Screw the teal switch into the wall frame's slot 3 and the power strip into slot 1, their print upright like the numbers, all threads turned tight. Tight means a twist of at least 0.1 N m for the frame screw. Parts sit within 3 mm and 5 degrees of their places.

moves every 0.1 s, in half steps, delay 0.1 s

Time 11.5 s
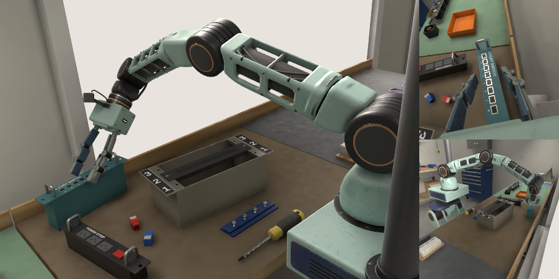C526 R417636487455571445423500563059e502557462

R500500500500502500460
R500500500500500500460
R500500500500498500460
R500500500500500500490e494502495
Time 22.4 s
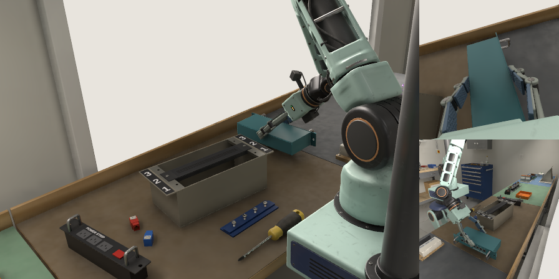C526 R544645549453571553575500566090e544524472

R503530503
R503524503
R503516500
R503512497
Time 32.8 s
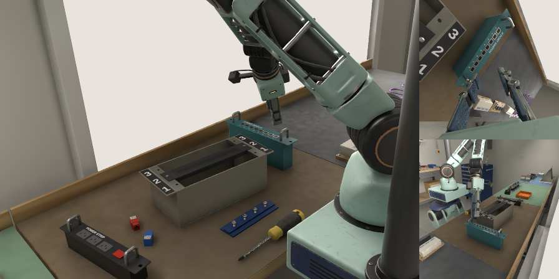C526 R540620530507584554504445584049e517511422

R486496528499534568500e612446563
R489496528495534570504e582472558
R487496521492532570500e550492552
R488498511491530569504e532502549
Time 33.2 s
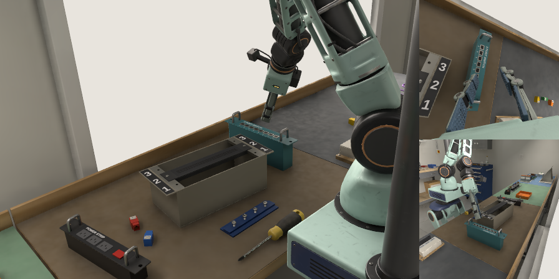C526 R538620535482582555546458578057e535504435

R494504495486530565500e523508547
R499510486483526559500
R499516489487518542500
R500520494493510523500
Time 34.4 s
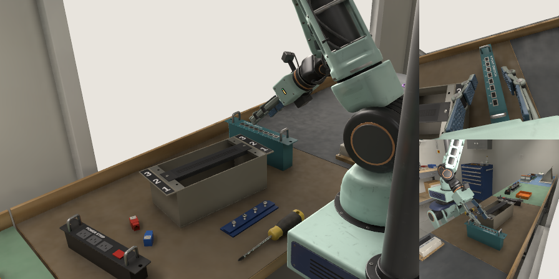C526 R534630537454571553575500566058e535513453

R493538508
R497528503
R500514500
hold
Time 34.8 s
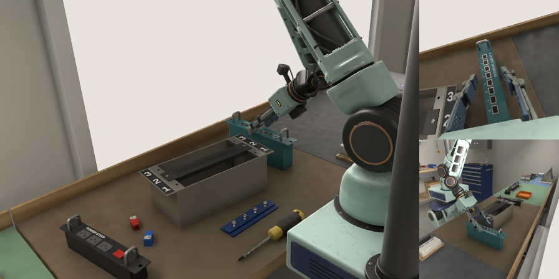C526 R533636538454571554576500565058e532517457

hold
R500500500500500500460
R500500500500500500460
R500500500500500500460
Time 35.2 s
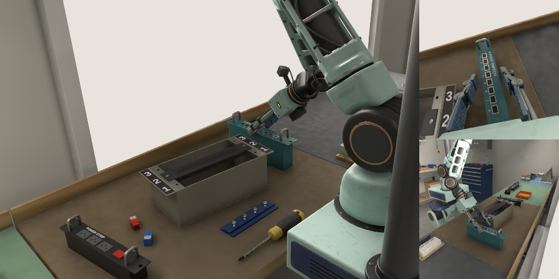C526 R533636538454571554576500565043e532517457

R500500500500500500460
R500500500500500500490
R500500500500500500490
R500500500500500500490
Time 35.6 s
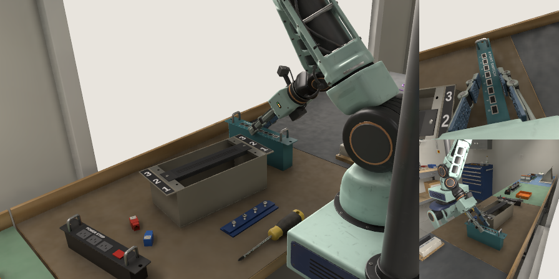C526 R533636538454571554576500565043e532517457

hold
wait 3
R500480500
R500456500500498500500e513472469
R499418502502490501500e531456455
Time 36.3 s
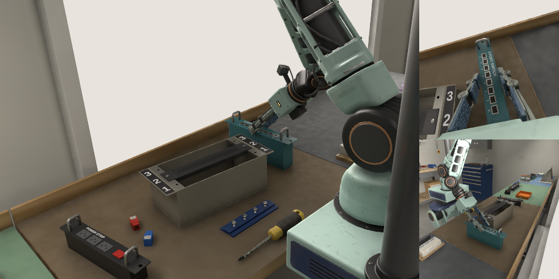C526 R533630538454572552575500566043e533515454

R498392499502478501500e548448451
R491376495503456503500e553456464
R480380483503438503500
R454412458504430501500
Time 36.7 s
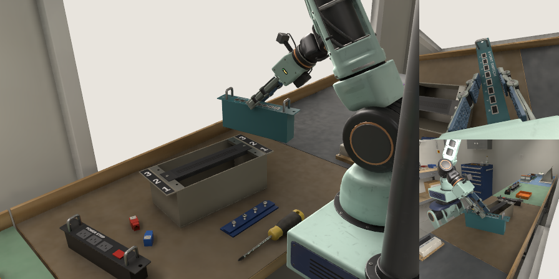C526 R530606535438572532546501589043e543506447

R426444433504428501500
R405472417502428504500
R402488415502428504500e477514512
R403496416502428504500
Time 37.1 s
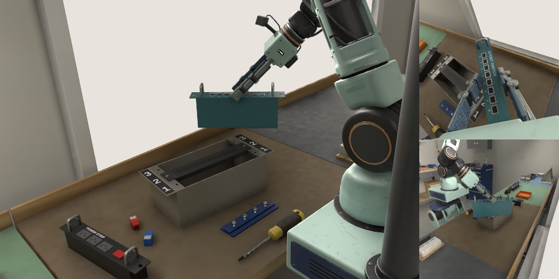C526 R510602518430571495493500600043e541507447

R403496413500428503500
R411498420500432503500
R423502430500442503500
R448512453500462503500
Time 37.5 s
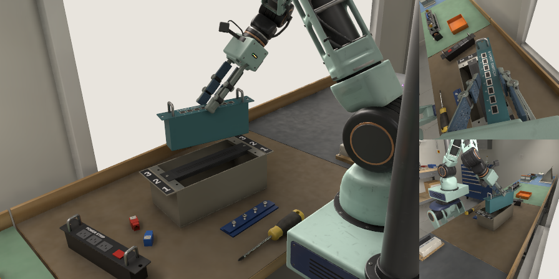C526 R493603503439571465451501587043e534511450

R473516474500482503500
R492510491
R498500499499500502500
R502496501
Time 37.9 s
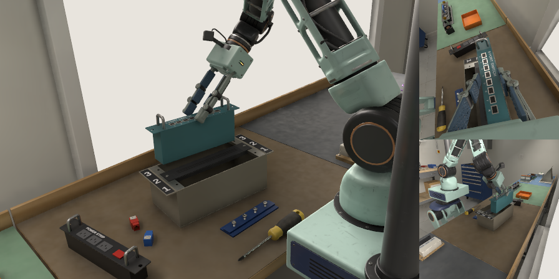C526 R489605500441570460444500583043e531513451

hold
R503498500
R503500500
R502504501500500500500
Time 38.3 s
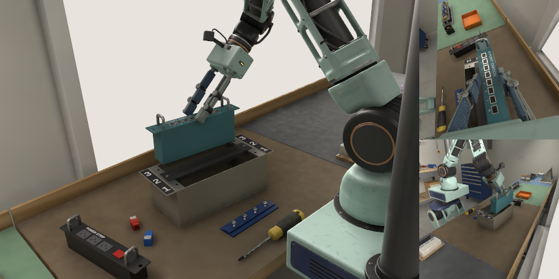C526 R489606500441570460444500583043e531513451

R502506501501500498500
R502506501
R503506500501500498500
R504506501e491504498
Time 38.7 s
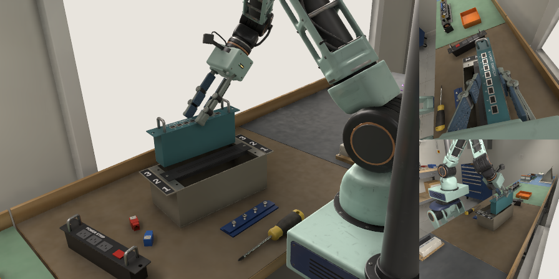C526 R489608500442572461444500583043e531514451

R503506500
R502506501
R500506500
R503506500
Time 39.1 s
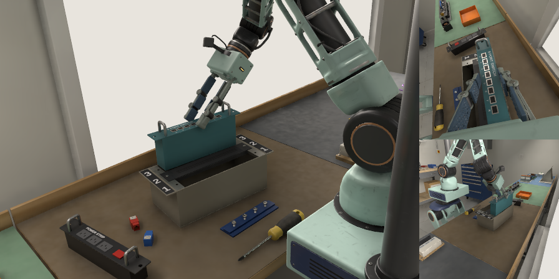C526 R489610500442572461444500583043e529515452

R501506498
R502504501
R502502501
hold
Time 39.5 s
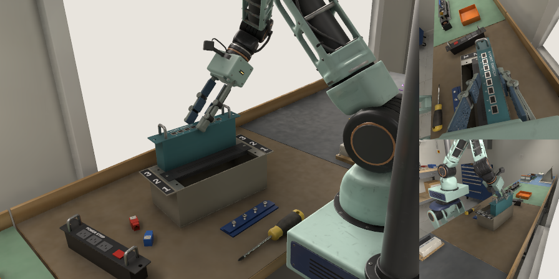C526 R489612501442572461444500583043e529516453

hold
hold
hold
R501512498
R501530498
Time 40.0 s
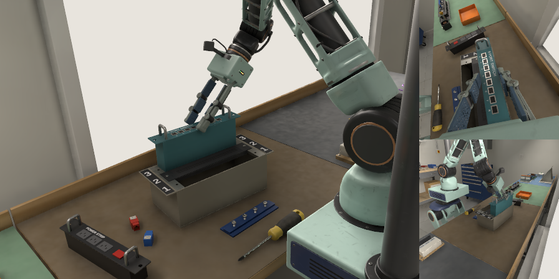C526 R490614500442572461444500583043e529516453

R501540498500500500500
R502538501
R500538500
R500538500
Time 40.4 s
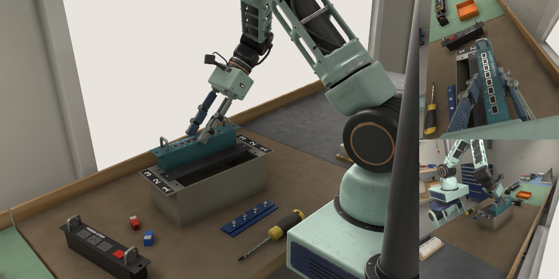C526 R489624500443572461444500583043e526520457

R503532500
R503522500
R503514500
R500510500
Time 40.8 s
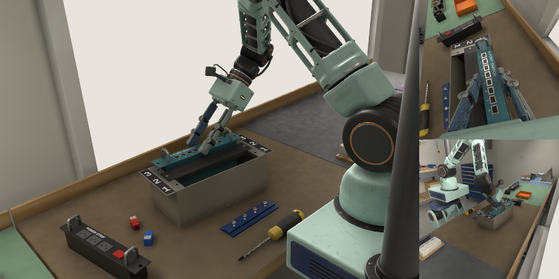C526 R490629500443572461444500583043e525523459

R502504501
R501502498500500500511
R501500498
hold
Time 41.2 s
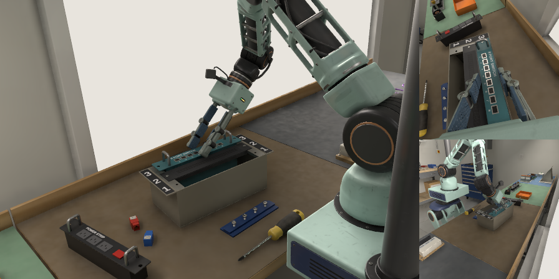C526 R489630500443572461444500583054e525523460

hold
hold
hold
R500488500
R500472500
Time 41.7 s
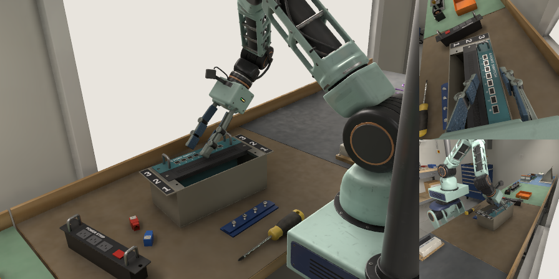C526 R490629500443572461444500583054e525523459

R500454500
R500444500e508474475
R500448500e507478477
R498462499
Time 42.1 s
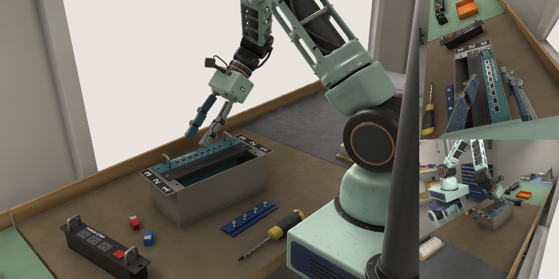C526 R490618500443572462444500583054e527518455

R500480500500500500500
hold
hold
hold
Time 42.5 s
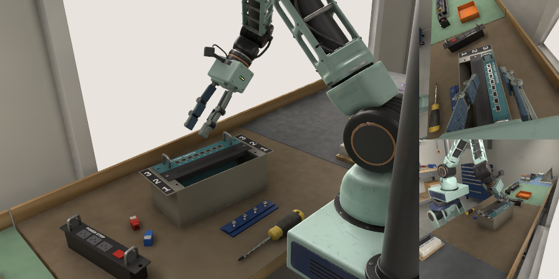C526 R490616500443572462444500583054e528517454

B496501500
B485503500
B469505500
B456507499
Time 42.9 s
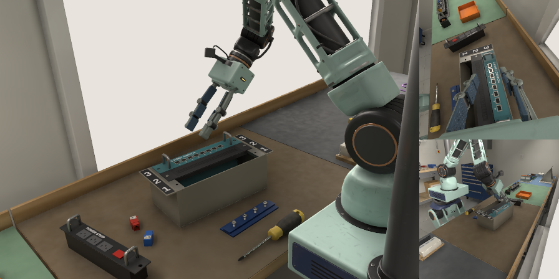C526 R492616497443572461444500583054e531517448

B449509499
B449509499
B455508500
B467506500
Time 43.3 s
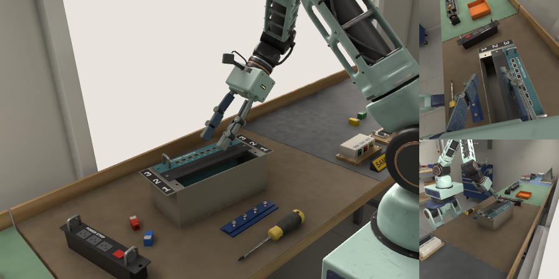C526 R505616476442572462444500583054e543517430

B483503500
hold
R497502503
hold
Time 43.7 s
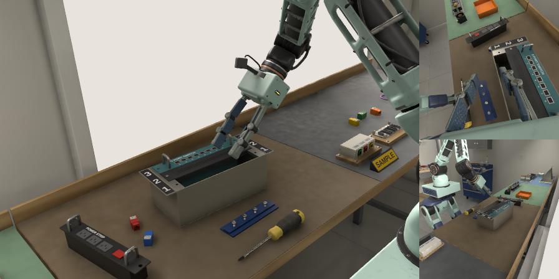C526 R507616473442572462445500583054e545517426

hold
hold
hold
R498480499500502500500
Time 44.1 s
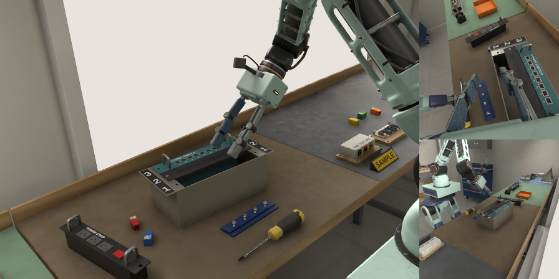C526 R507616473442572462444500583054e545517426

R492462493500508500500
R463468473500524500500
R430490450500542500503
R409512434500552500500
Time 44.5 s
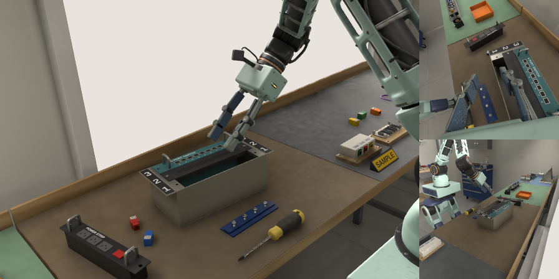C526 R501610469438572469456500590054e548509415

R403526429502556501500
R400534429500556503500e507470419
R401534428499556502500e499482425
R407532433500552500500
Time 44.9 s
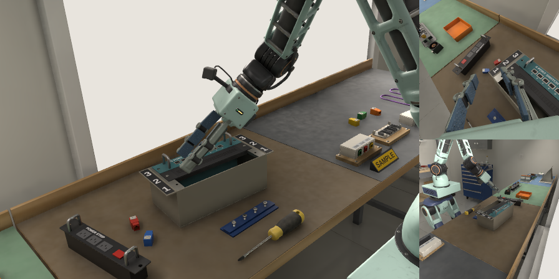C526 R476617452430571501501500600057e549502397

R416528438500550500504
R421528442500548500500
R420532439500546500500
R420532439500546500500
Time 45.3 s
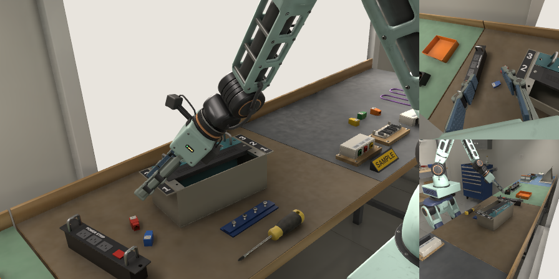C526 R461623441434571523533500595061e542504383

R418534439502548501500e418566350
R421538442502544501500e421588337
R442538458503530503500e443582377
R472532481503514503500e465558433
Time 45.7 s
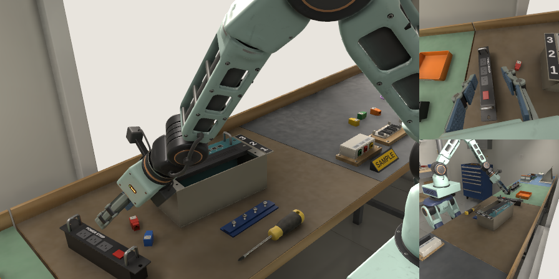C526 R444632427446571544563500578061e528519355

R491520498e481528473
Re492510493
hold
hold
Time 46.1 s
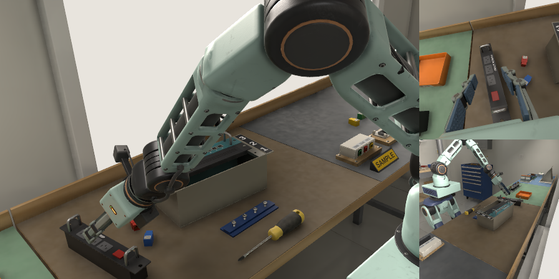C526 R443634427446571546564500577061e525523351

hold
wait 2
R499500502
hold
hold
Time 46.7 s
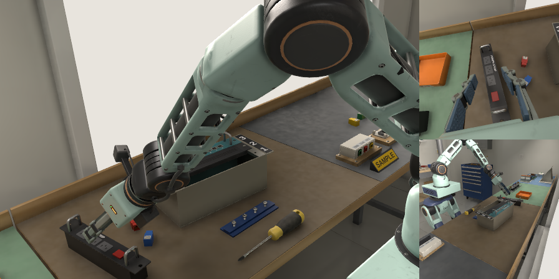C526 R443634427446571546564500577061e525523351

R499502502
R491514511
R481528518500500500497e472528508
R479538519498500499497e465538501
R485544514e466542497
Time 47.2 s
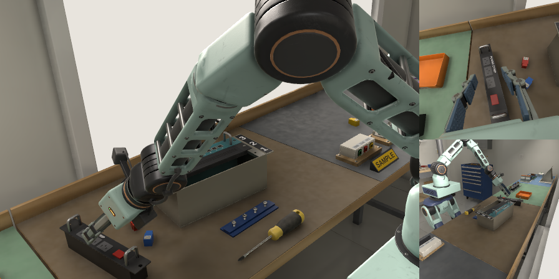C526 R439639431446571545564500577058e520528352

R493536508e474538491
R499526502e485530487
R498514499e494514492
hold
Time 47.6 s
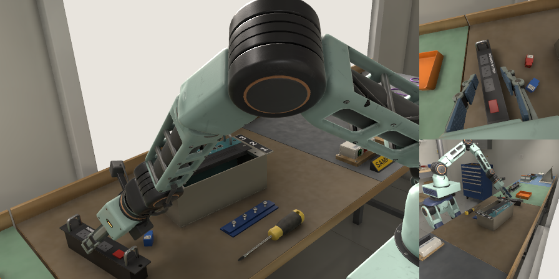C526 R438645431446571545564500577058e516534351

R500500500
hold
R500500500499500502460
R500500500499500502460
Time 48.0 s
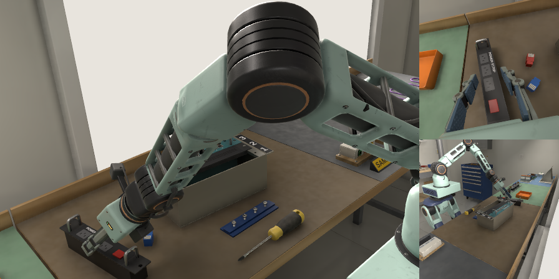C526 R438645431446571545564500577056e516534351

R502500501500500500460
R500498500501500498460
R500500500500500500490
R500500500500500500490
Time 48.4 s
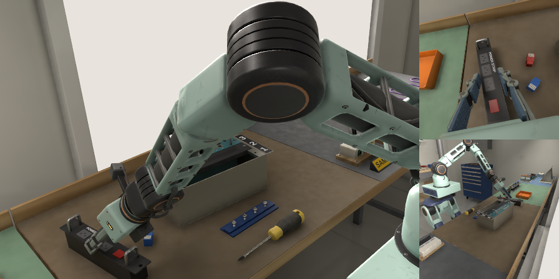C526 R438646431446571545564500577043e516534351

R500500500500500500490
hold
hold
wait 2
R500482500
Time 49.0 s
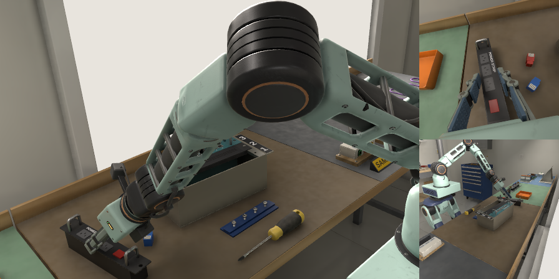C526 R438646432446571545564500577043e516534351

R500460500e518474500
R500430500502496501500e533450510
R502406501502490501500e552424534
R506390505500474500500
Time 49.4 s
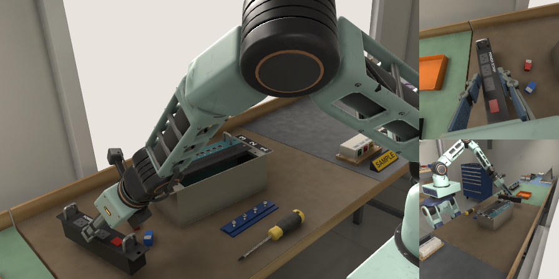C526 R438632431444571543561500579043e523523354

R518388516500460500500
R543412539499454502500e590410631
R570442563500452503500e577440616
R588472573502450501500e549472590
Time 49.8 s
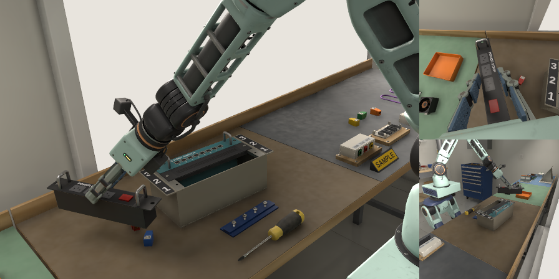C526 R447614439433571523533500594043e541504379

R595492574501452498500
R593500575501454498500
R594500578501454498500
R595500580501454498500
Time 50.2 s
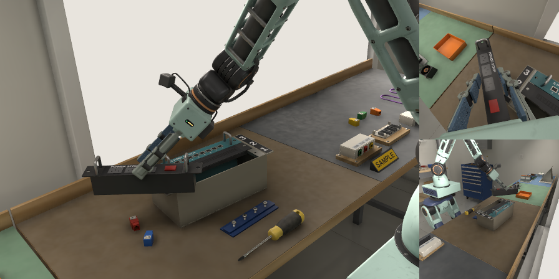C526 R470613457430572495492500600043e543505396

R594500578500454500500
R594500578500454500500e477548597
R595500577502454501500e483556599
R589502569502456501500
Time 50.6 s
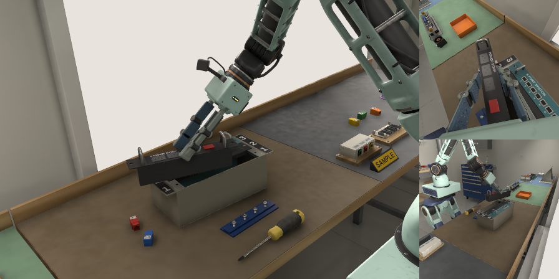C526 R488613472436572473462500592043e539515417

R577502561502464501500
R554506544500476500500
R533512526500488500500
R514510512
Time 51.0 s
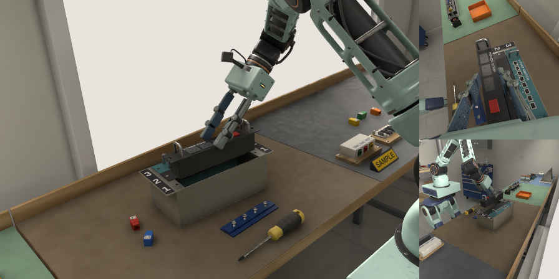C526 R502615482443572461444501583043e540524431

hold
hold
hold
hold
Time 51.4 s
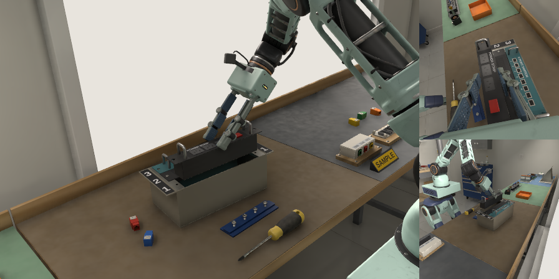C526 R502615482443572461444500583043e540524431

hold
R500502500
R502506501
R503508500500500503500
R503506500
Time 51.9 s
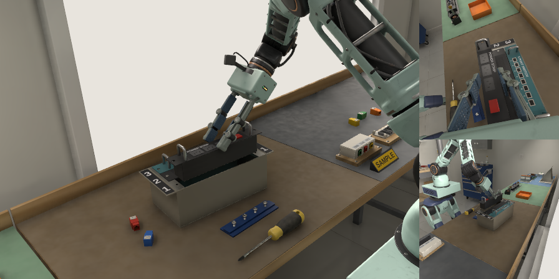C526 R502617482442571461444499583043e540525432

R502506501
R500508500
R500508500
R501508498
